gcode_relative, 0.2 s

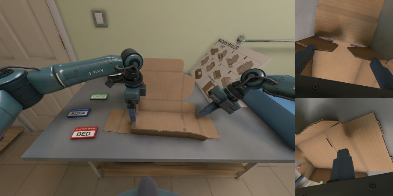R 473 -247 56, 6 55 -83, -33 -78 -54, 0. L 477 50 81, 2 0 -100, 100 -8 2, 107. Base. Head 0 38. Camera 113 -1 416, 79 0 -61, 0 -100 0

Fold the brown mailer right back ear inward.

T1 G91 G1 X26.9 Y-7.8 Z-5.3 A1.7 B0.5 C-6.8 S0.1
T2 G91 G1 X0.0 Y0.0 Z0.0 A0.0 B0.0 C0.0 S108.5
